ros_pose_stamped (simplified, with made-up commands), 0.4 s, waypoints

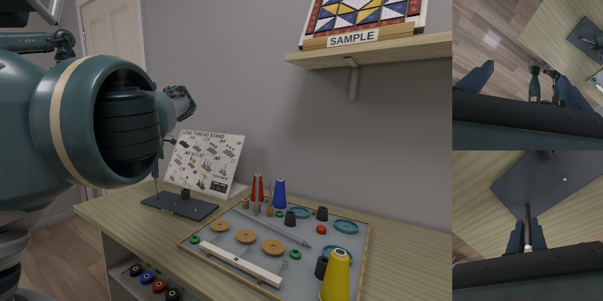R 559 31 926, 0 0 -100, -67 -74 0, 12. L 494 308 1231, 0 0 -100, 0 -100 0, 110. Base. Camera -224 -430 1217, 96 20 -22, 20 -98 -1
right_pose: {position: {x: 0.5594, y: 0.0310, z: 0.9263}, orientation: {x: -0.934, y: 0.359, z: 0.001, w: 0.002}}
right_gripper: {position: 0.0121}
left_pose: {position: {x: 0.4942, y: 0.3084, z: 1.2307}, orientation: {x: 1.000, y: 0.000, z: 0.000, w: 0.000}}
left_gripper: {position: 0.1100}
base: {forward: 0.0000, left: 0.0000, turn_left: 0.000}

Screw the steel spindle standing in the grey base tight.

right_pose: {position: {x: 0.5589, y: 0.0296, z: 0.9253}, orientation: {x: -0.680, y: 0.733, z: 0.007, w: 0.004}}
right_gripper: {position: 0.0001}
left_pose: {position: {x: 0.4941, y: 0.3078, z: 1.2309}, orientation: {x: 1.000, y: 0.000, z: 0.000, w: 0.000}}
base: {forward: -0.0001, left: 0.0000, turn_left: 0.000}
